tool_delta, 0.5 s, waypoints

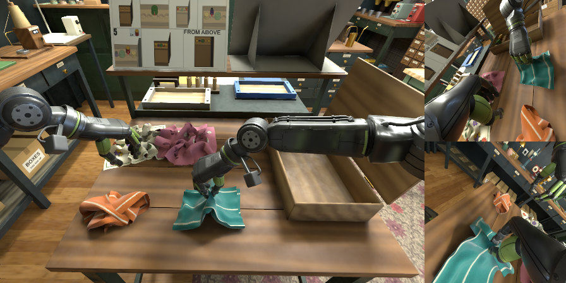R -7 461 322, 1 100 1, -100 1 -3, 0, tips 15 35 124, 19 50 125, 8 49 126, -13 47 121, -28 49 110. L -218 363 361, 7 100 7, -77 10 -63, 26, tips 16 -26 124, 21 -67 126, 4 -67 125, -13 -68 122, -28 -70 109. Base. Head 0 40. Camera 539, 1 65 76, 100 -1 0

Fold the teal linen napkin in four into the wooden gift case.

R496490443500501506500t504532486i500482492m498490495r500501500l500500500 L500500500500500500501t500500500i500500500m500500501r500500500l500501500 B500500500
